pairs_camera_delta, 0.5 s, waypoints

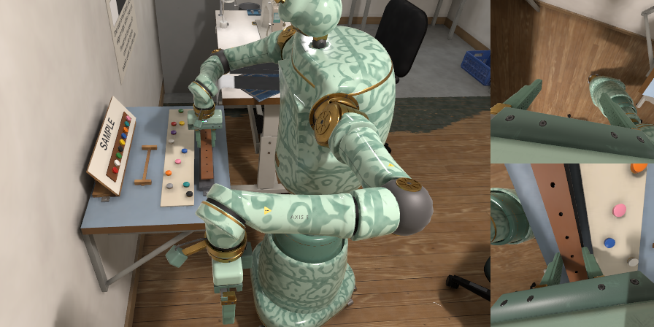R -134 -70 1353, -2 77 64, -100 4 -9, 37. L -37 234 743, -3 77 64, -12 -64 76, 110. Base. Camera 1712, 3 -77 -64

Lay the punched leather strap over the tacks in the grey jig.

R: position x=+0 y=+6 z=+5 grip=-10 | L: position x=+0 y=+0 z=+0 rotation rx=+0.0 ry=-0.1 rz=+0.0 | base forward=+0 left=+0 turn_left=+0.0
